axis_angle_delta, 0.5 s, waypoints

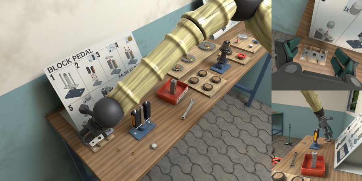R 873 -79 56, 49 -22 -84, -41 -91 1, 104. Camera 525 294 667, 31 -68 -66, -93 -37 -6

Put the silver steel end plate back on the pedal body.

position: 0.0 -0.2 -2.3; rotation: 0.13 -0.01 -0.99 0.6
